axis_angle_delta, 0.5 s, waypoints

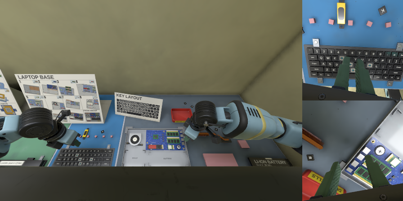R 368 -195 67, 0 0 -100, -77 64 0, 46. L 319 352 93, 0 1 -100, -18 -98 -1, 12. Base. Head 0 50. Camera 171 0 587, 64 0 -77, 0 -100 0

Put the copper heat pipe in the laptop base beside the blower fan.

right position: -0.4 -17.2 0.4; rotation: -0.01 0.01 1.00 32.0
left position: 0.0 0.0 0.0
base: 0.0 0.0 0.0
head: 0.1 -0.1
